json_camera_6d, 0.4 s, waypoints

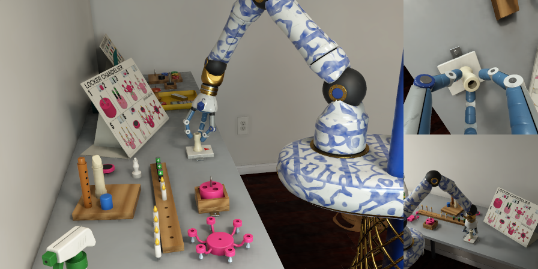R -15 4 1499, -24 95 20, -73 -32 61, 33, tips 0 -25 146, 21 12 146, -22 12 147. Camera 623, -3 -93 -37
{"arm": {"position": [-0.015, 0.004, 1.499], "rotation": [-0.638, 0.000, -0.770, -0.731, -0.316, 0.606], "gripper": 0.033, "thumb": [0.000, -0.025, 0.146], "index": [0.021, 0.012, 0.146], "middle": [-0.022, 0.012, 0.147]}}

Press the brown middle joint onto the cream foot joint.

{"arm": {"position": [-0.015, -0.001, 1.498], "rotation": [-0.638, 0.000, -0.770, -0.730, -0.316, 0.606], "gripper": 0.060, "thumb": [0.000, -0.038, 0.147], "index": [0.033, 0.019, 0.146], "middle": [-0.033, 0.019, 0.147]}}
